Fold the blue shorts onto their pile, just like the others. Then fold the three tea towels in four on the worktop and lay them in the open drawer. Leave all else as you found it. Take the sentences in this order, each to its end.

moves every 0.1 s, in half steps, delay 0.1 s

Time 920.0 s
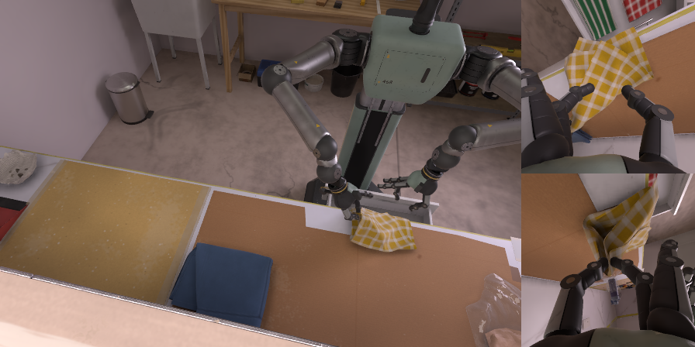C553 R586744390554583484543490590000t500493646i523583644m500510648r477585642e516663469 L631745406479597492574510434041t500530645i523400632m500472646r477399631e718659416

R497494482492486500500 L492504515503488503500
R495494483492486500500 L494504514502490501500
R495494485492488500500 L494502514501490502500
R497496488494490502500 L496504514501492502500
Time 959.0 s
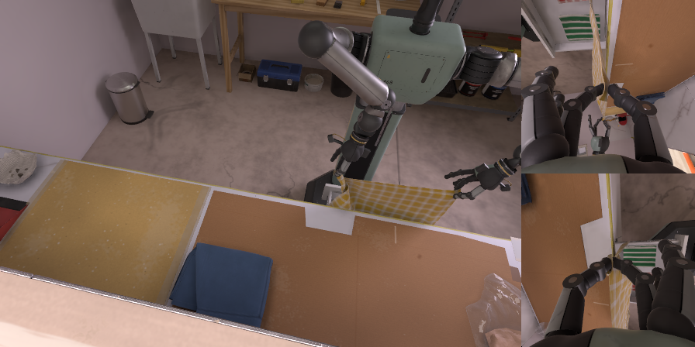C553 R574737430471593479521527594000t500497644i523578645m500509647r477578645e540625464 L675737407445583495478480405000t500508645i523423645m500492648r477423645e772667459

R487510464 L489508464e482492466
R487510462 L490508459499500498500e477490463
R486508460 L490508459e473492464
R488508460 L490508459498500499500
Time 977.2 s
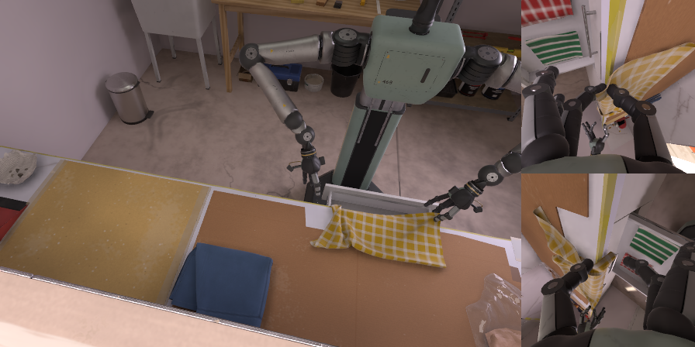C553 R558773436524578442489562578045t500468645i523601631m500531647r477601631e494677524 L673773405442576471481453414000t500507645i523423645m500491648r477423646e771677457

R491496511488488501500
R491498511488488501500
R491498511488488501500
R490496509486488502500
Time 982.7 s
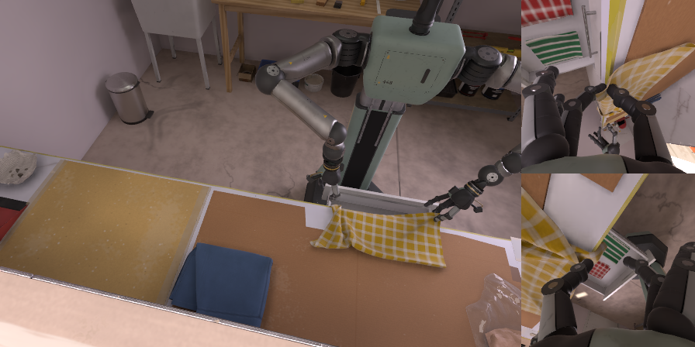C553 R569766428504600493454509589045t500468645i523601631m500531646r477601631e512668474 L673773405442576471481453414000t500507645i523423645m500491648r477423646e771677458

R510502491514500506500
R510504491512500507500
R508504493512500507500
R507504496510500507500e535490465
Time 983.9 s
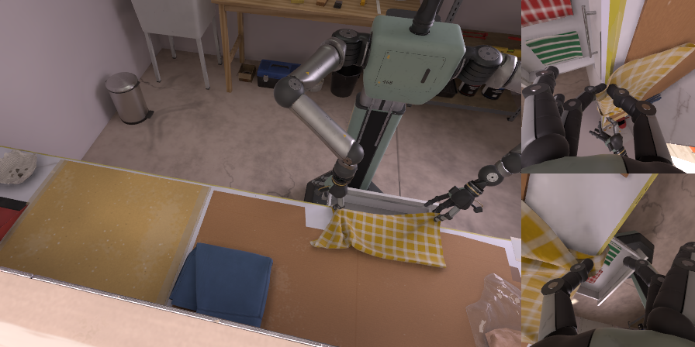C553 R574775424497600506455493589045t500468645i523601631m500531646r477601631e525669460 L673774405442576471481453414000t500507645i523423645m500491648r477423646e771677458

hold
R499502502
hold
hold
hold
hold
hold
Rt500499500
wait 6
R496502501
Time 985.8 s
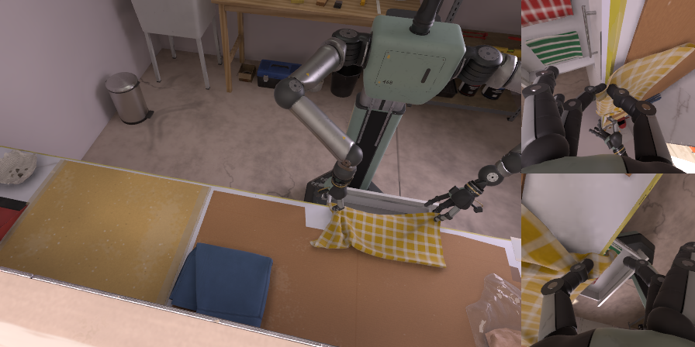C553 R573776424497600506454493589044t500469645i523601631m500531646r477601631e525669460 L673774405442576471481453414000t500507645i523423645m500491648r477423646e771677458

R481502493
R479502492
R479502492
R481502493
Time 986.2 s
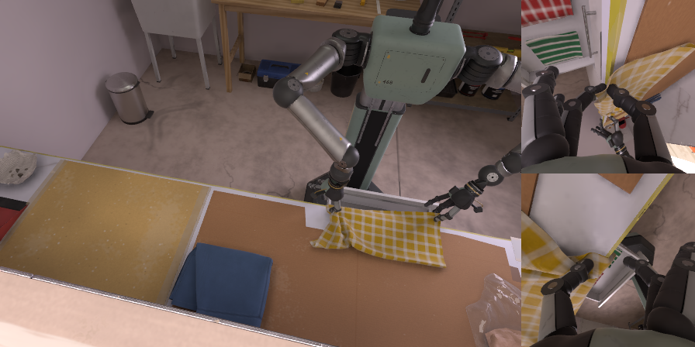C553 R570776422497600506454494589044t500469645i523601631m500531646r477601631e524669461 L673774405442576471481453414000t500507645i523423645m500491648r477423646e771677458

R481502493
R481502493
R482502495
R484502496
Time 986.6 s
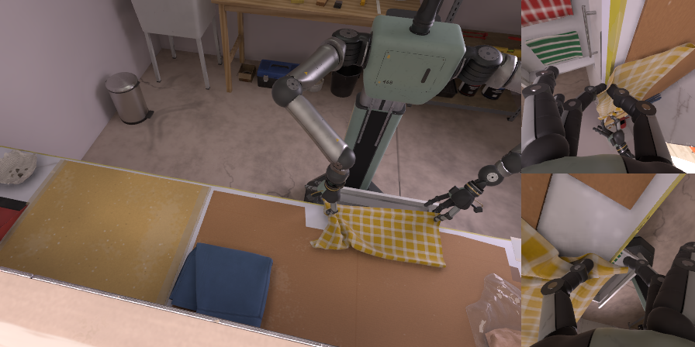C553 R566776420498600506454494589044t500469645i523601631m500531646r477601631e523669462 L673774405442576471481453414000t500507645i523423645m500491648r477423646e771677457

R487502498
hold
hold
hold
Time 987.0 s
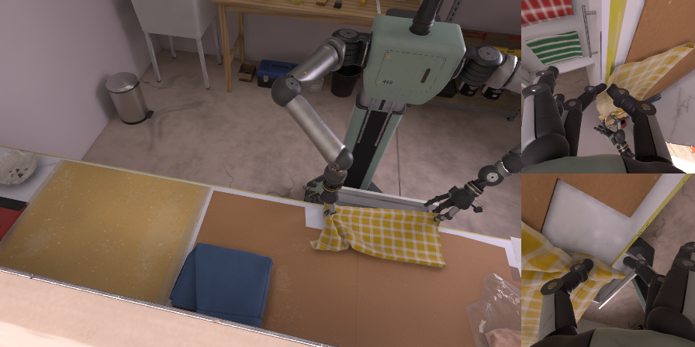C553 R565776419498600506454494589045t500468645i523601631m500531646r477601631e523669462 L673774405442576471481453414000t500507645i523423645m500491648r477423646e771677457

hold
Rt500499501
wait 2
R495496504500500500500
R493488506498500499500
R493478506495500497500
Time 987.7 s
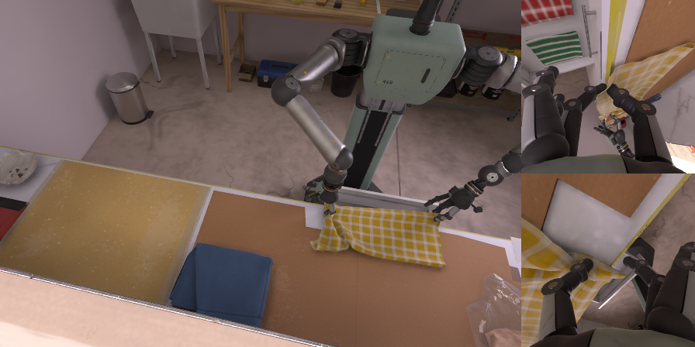C553 R564776419498600506454494589045t500468645i523601631m500531646r477601631e522669462 L673774405442576471481453414000t500507645i523423645m500491648r477423646e771677457

R494472508493500496500t500501499
R495478512491500496500
R495486512488500495500
R495492512488500493500
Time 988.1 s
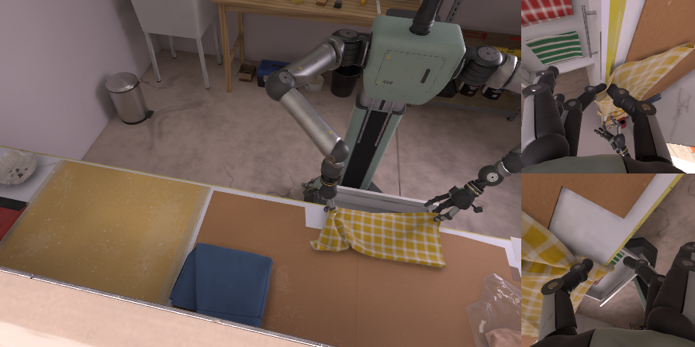C553 R563771420500600500454500589045t500468645i523601631m500531646r477601631e517666467 L673774405442576471481453414000t500507645i523423645m500491648r477423646e771677458

R494494514485500492500
R494496516485500490500
R494496516485500490500
R496496516483500492500
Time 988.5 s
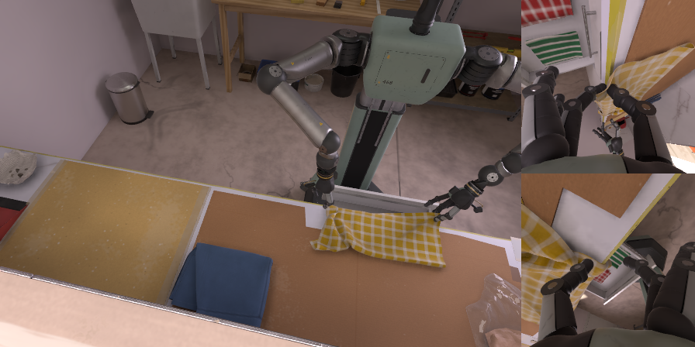C553 R562770422506599490454512588044t500468645i523601631m500531646r477601631e510667476 L673774405442576471481453414000t500507645i523423645m500491648r477423646e771677458

R498496515483500492500
R499496517485500492500
R496496516485500492500
R498498515485500490500
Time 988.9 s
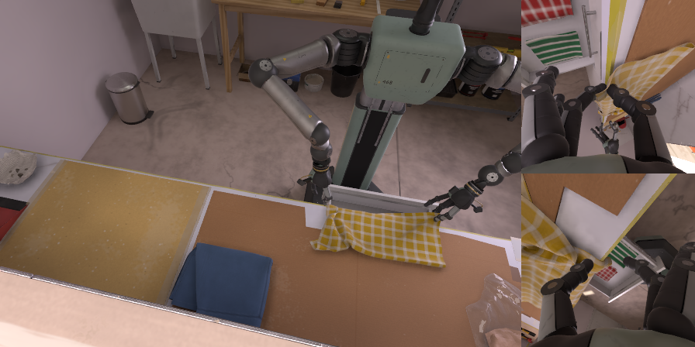C553 R562769425511597478455525586044t500468645i523601631m500531646r477601631e503669487 L673774405442576471481453414000t500507645i523423645m500491648r477423646e771677458

R498500515483500491500
R500500515483500492500
R500498515485500492500
R502498514485500490500
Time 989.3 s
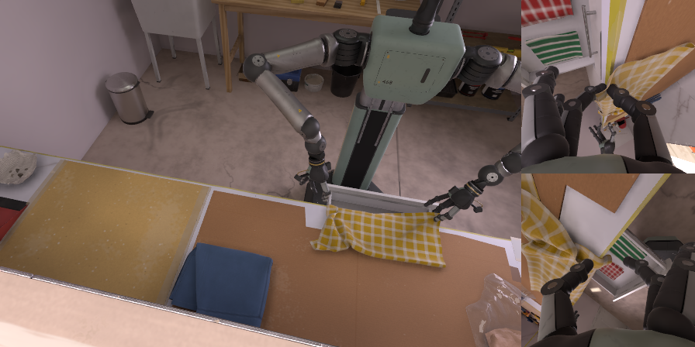C553 R562769428517593466457538582044t500468645i523601631m500531646r477601631e498671498 L673773405442576471481453414000t500507645i523423645m500491648r477423646e771677458

R502500514483500491500
R502502514483500492500
R501502512485500492500
R503504512485500490500
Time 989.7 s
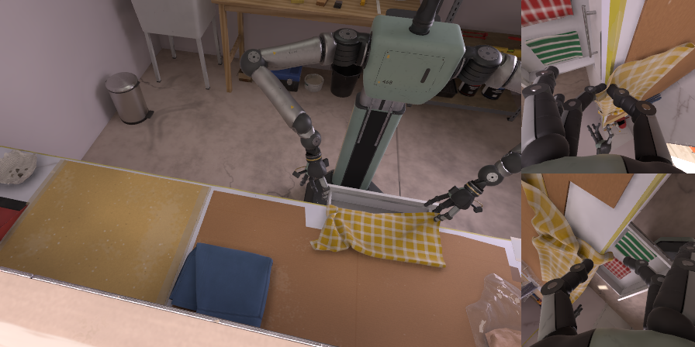C553 R562770430523587456460550577044t500468645i523601631m500531646r477601631e495674510 L673773405442576471481453414000t500507645i523423645m500491648r477423646e771677457

R503506512483500492500
R504506513483500492500
R503506512483500491500
R503508510485500492500
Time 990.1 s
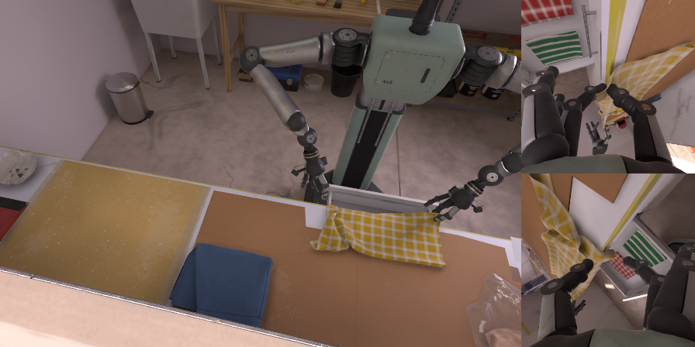C553 R563771432529579446463561570044t500468645i523601631m500531646r477601631e494677519 L673774405442576471481453414000t500507645i523423645m500491648r477423646e771677457

R503508512485500492500
R505506509485502492500
R502506508488502493500
R502506508490500495500
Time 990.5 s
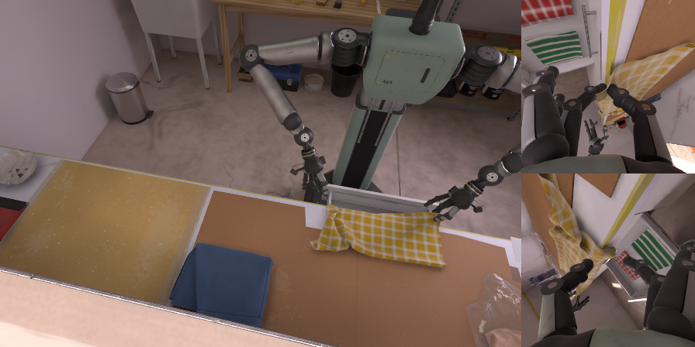C553 R564773434533570436468572562044t500468645i523601631m500531646r477601631e494680525 L673773405442576471481453414000t500507645i523423645m500491648r477423646e771677457

R504506507491500496500
R504504505493500498500
R502502506495500497500
R501500504
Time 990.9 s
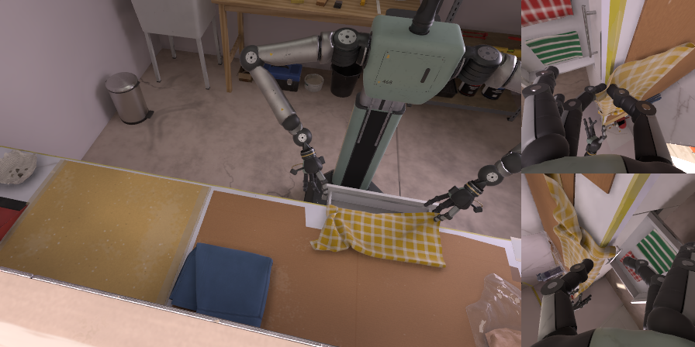C553 R564774435535565433470576558044t500468645i523601631m500531646r477601631e494681526 L673773405442576471481453414000t500507645i523423645m500491648r477423646e771677457

hold
hold
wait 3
R502498501
hold
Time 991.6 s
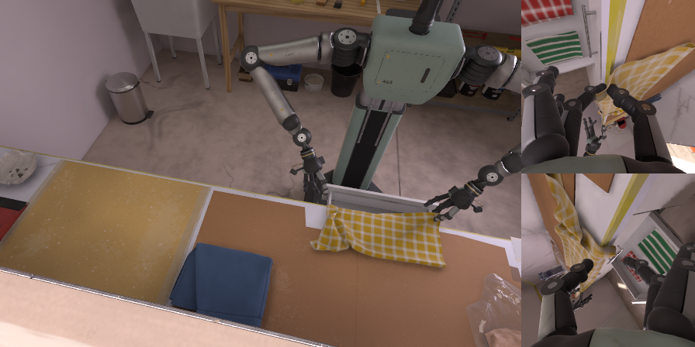C553 R564774435535564432471577557044t500468645i523601631m500531646r477601631e494681526 L673774405442576471481453414000t500507645i523423645m500491648r477423646e771677457

hold
Ri500502498r500502498
R501498502501500502500t500503500m500496500
R501498502501498504500t500504500m500495500
R502498501501498504500t500504500m500495500
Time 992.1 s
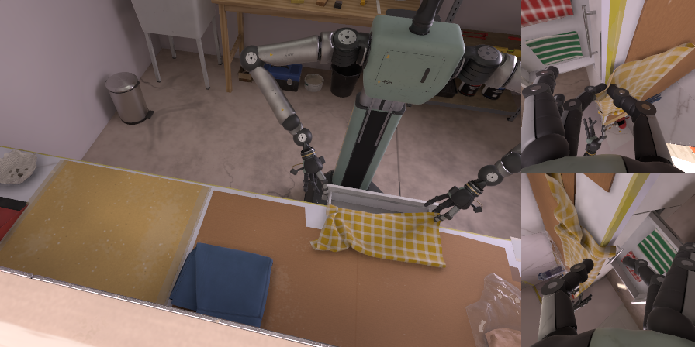C553 R565774435535565433469576557040t500470645i523600632m500528646r477600631e494681526 L673773405442576471481453414000t500507645i523423645m500491648r477423646e771677457

R505496503502498506500t500505499i500502498m500492498r500501499
R505496503502498508500t500501500i500503497m500499500r500502498
R504496501503498510500t500503500i500503498m500496499
R504494501503498510500t500500501i500504496m500502501r500504497
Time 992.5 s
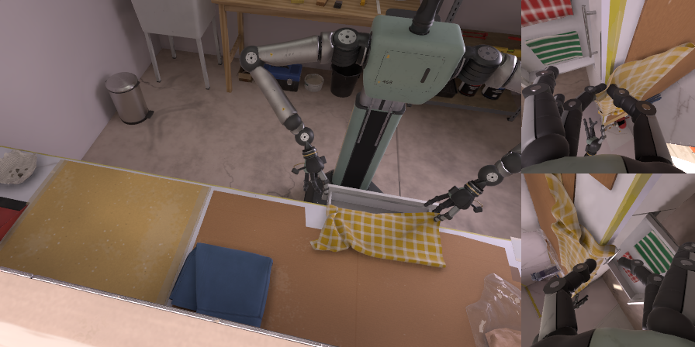C553 R565774435533568434465573558033t500473644i523600632m500523646r477600632e494681525 L673773405442576471481453414000t500507645i523423645m500491648r477423646e771677457

R505494503503496512500i500503497
R507496502504496513500r500502498
R506496500505496515500
R506496500505496515500
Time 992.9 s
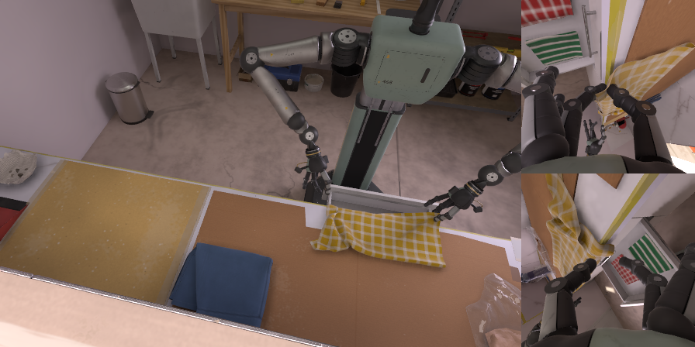C553 R566773435528572437457568559034t500473645i523603629m500524646r477602629e494680523 L673773405442576471481453414000t500507645i523423645m500491648r477423646e771677457

R506496500505496515500
R507498502505496515500
R506498500505496515500
R506498500505496515500
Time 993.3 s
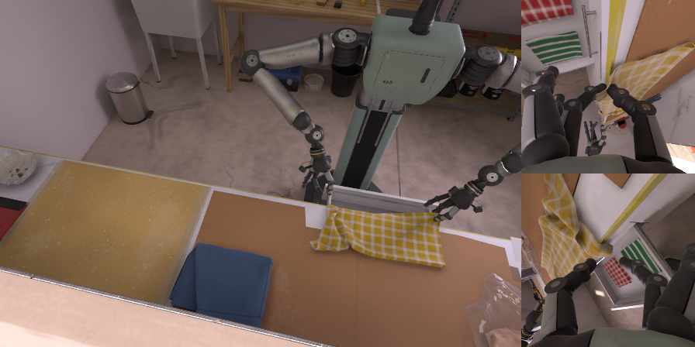C553 R567773435521577440448561560034t500473645i523603629m500525646r477602629e495680518 L673774405442576471481453414000t500507645i523423645m500491648r477423646e771677457

R506498500505496515500
R506496500504496513500
R506496500504496513500
R507498502505496515500
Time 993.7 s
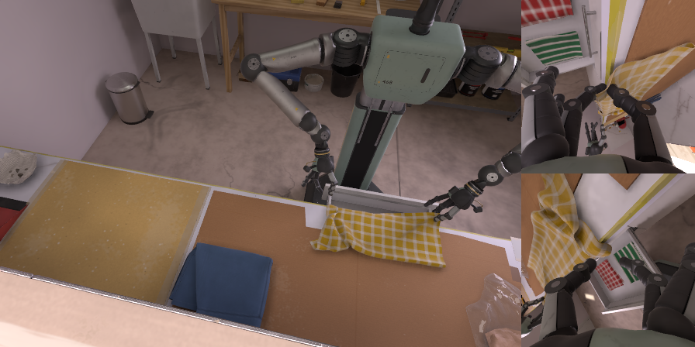C553 R569772435513581443439551560034t500473645i523603629m500525646r477602629e496680509 L673774405442576471481453414000t500507645i523423645m500491648r477423646e771677457

R506500500503494516500
R504500499500494515500e513494459
R504500501500494515500
R506500500498492515500
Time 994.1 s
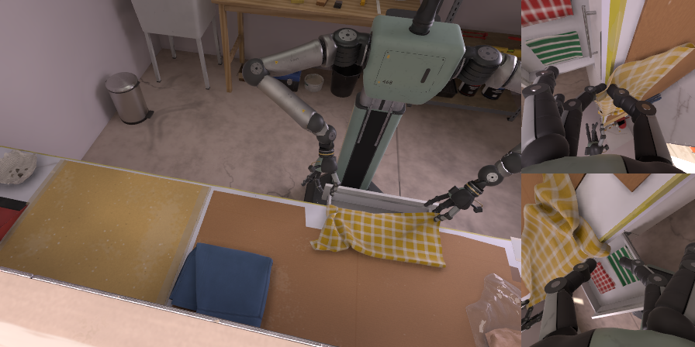C553 R570772434506583445430543557034t500473645i523603629m500525646r477602629e498679501 L673774405442576471481453414000t500507645i523423645m500491648r477423646e771677457

R506500500498492513500
R504500501498492513500
R504502501498492515500
R506502498498492515500
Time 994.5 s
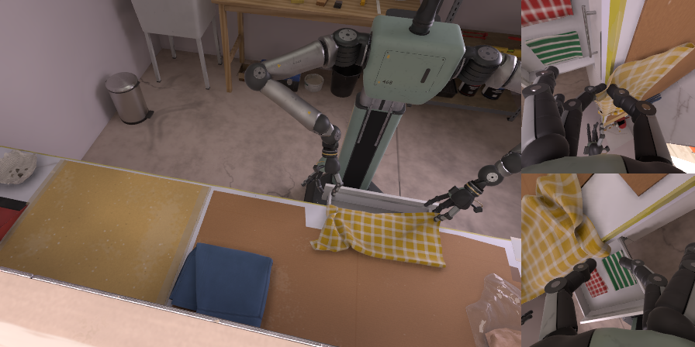C553 R571773434501583443423536552034t500473645i523603629m500525646r477602629e501680495 L673773405442576471481453414000t500507645i523423645m500491648r477423646e771677457

R506502498498492513500
R504502499498494513500
R504504499498494515500
R505504496498492515500
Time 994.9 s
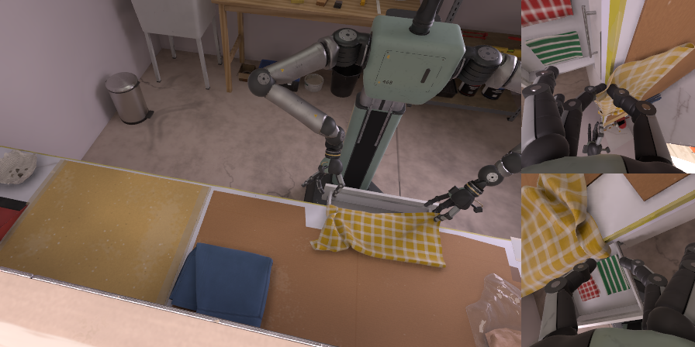C553 R572773433495581442416528547034t500473645i523603629m500525646r477602629e504681487 L673773405442576471481453414000t500507645i523423645m500491648r477423646e771677457

R505506496498492513500
R503508497498492513500
R503508497498494513500
R503506497498494513500
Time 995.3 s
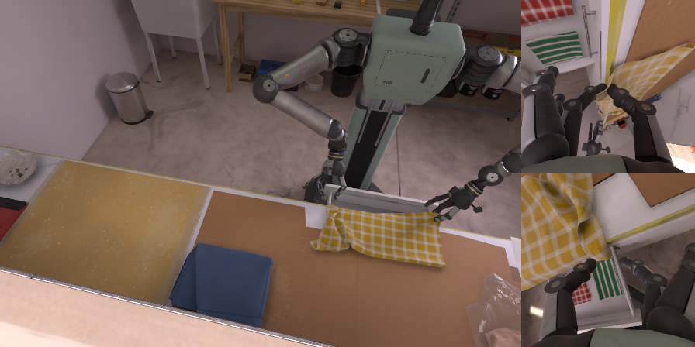C553 R573775432490580441412521542034t500473645i523603629m500525646r477602629e507683482 L673774405442576471481453414000t500507645i523423645m500491648r477423646e771677457

R503506497500494513500
R503506495498496509500
R500508494499498504500
R498514492
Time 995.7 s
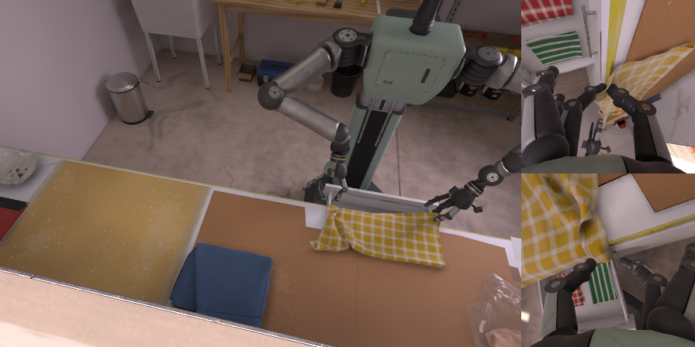C553 R574776430487578439409515539034t500473645i523603629m500525646r477602629e511685477 L673774405442576471481453414000t500507645i523423645m500491648r477423646e771677458

R498516492
R500512492
R500508492498498501500
R499504498
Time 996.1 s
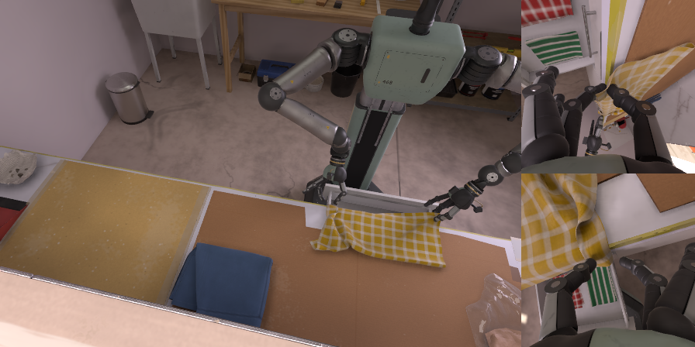C553 R574780428486578439409514539034t500473645i523603629m500525646r477602629e512685476 L673774405442576471481453414000t500507645i523423645m500491648r477423646e771677458

R498500501500500500500
hold
hold
R501502502500498500500
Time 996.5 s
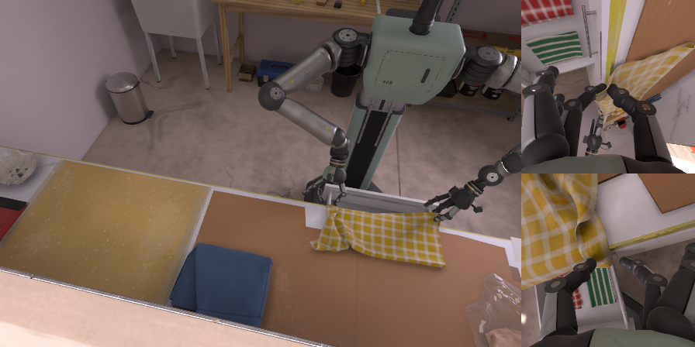C553 R573780428486578439409514538034t500473645i523603629m500525646r477602629e512685476 L673774405442576471481453414000t500507645i523423645m500491648r477423646e771677458

R500504500502496499500
R499504498502492499500
R499504496502492499500e490490507
R499506496502492499500e487500514
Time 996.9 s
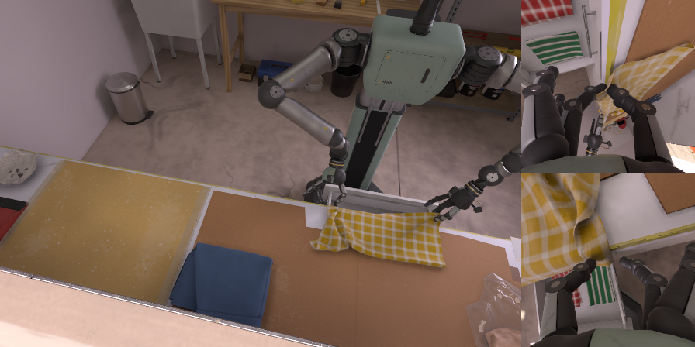C553 R573781427489579440407513534034t500473645i523603629m500525646r477602629e512683476 L673774405442576471481453414000t500507645i523423645m500491648r477423646e771677458

R499506496503492497500e489500518
R499504498501492498500
R499502498502494499500e491506513
R499502498500496500500e495506510
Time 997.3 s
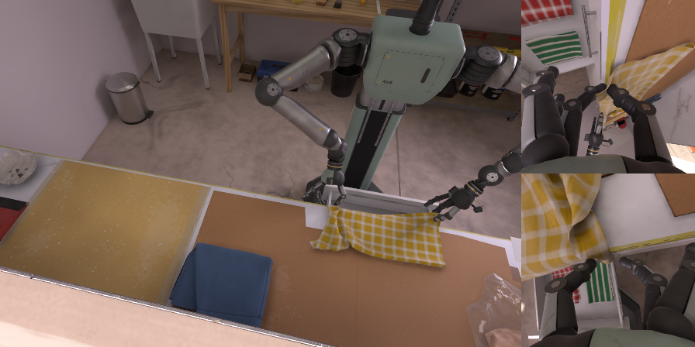C553 R573783426493580441405514529034t500473645i523603629m500525646r477602629e509683479 L673773405442576471481453414000t500507645i523423645m500491648r477423646e771677457

hold
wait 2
R499498502
hold
hold
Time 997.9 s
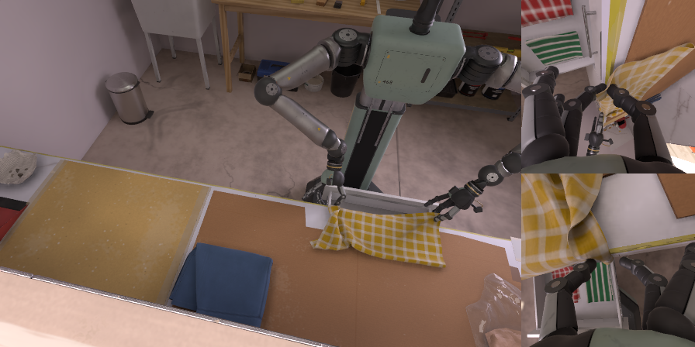C553 R573783425494580440405514528034t500473645i523603629m500525646r477602629e509683480 L673774405442576471481453414000t500507645i523423645m500491648r477423646e771677457

Rt500502500m500499500
Rt500506500m500495500
hold
Rt500506500m500495500
Rt500506500m500495500
Rt500506500m500495500
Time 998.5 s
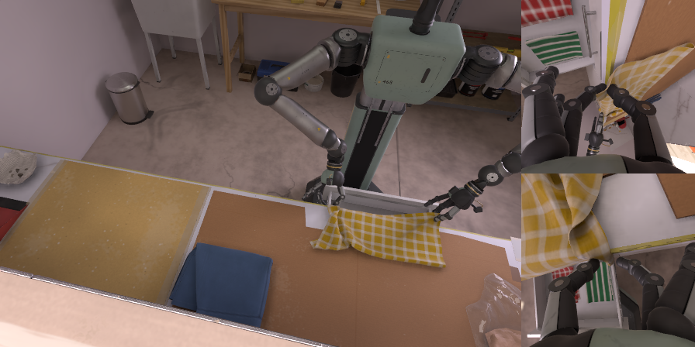C553 R573783425494580440405514528023t500479645i523603629m500519646r477602629e509683480 L673774405442576471481453414000t500507645i523423645m500491648r477423646e771677457

Rt500506500m500495500
Rt500506500m500495500
Rt500506500m500495500
Rt500506500m500495500
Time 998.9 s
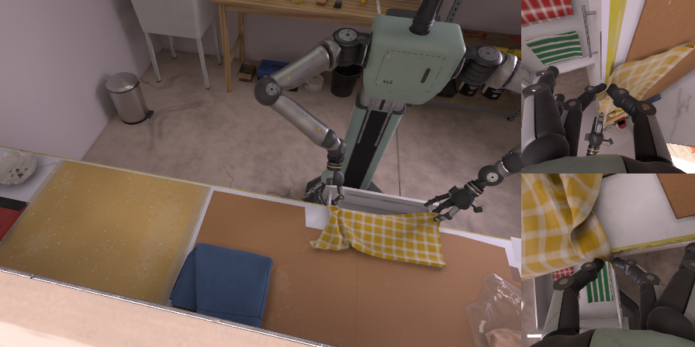C553 R573783425494580440405514528011t500485645i523603629m500514647r477602629e509683480 L673774405442576471481453414000t500507645i523423645m500491648r477423646e771677457

Rt500506500m500495500
Rt500506500m500495500
Rt500506500m500495500
Rt500506500m500494500
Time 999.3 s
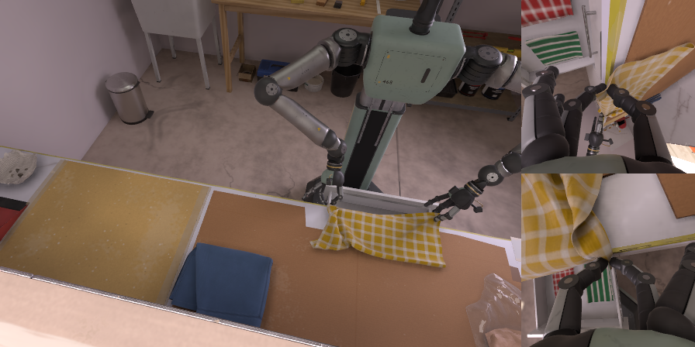C553 R573783425494580440405514528001t500491646i523603629m500509647r477602629e509683480 L673774405442576471481453414000t500507645i523423645m500491648r477423646e771677457

Rt500507499m500493499
Rt500507497i500499501m500491496
Rt500517491i500495504m500476488r500496504
Rt500525485i500494505m500465478r500494505
Rt500528483i500494505m500461474r500494505
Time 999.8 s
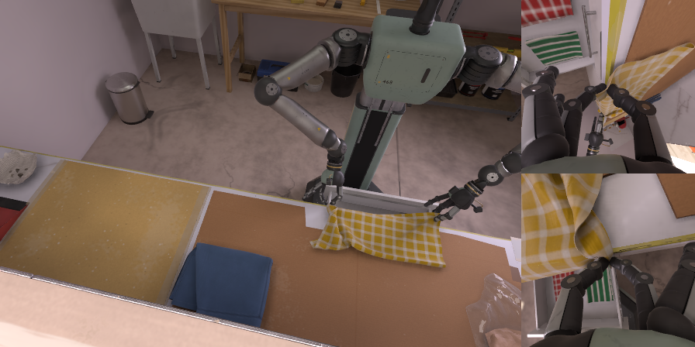C553 R573783426494580440405514528000t500492646i523600631m500509648r477601631e509683480 L673774405442576471481453414000t500507645i523423645m500491648r477423646e771677457

Ri500494505r500494505
Ri500494505r500494505
Ri500493505r500493505
Ri500493504
